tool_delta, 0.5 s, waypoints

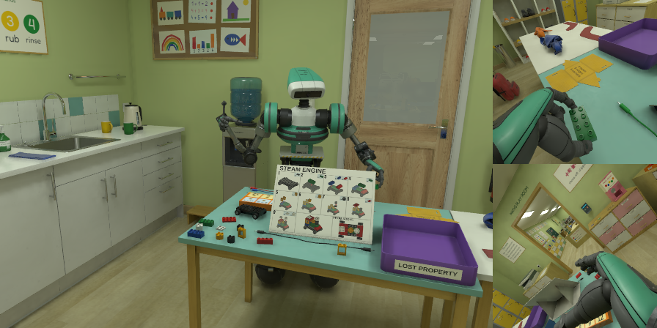R -70 267 2134, 75 9 -65, -66 -1 -75, 96, tips 15 -12 123, 21 106 124, 4 106 125, -13 107 122, -28 104 102. L 668 555 1886, -24 90 -36, -83 0 56, 37, tips 20 -11 125, 20 -83 126, 6 -45 63, -10 -43 56, -22 -42 51. Base. Camera 655, 0 23 97, 100 -1 0

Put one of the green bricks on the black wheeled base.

R500500500 L520534478481500540485t503457488i500543486m500500500r500500500l501501500
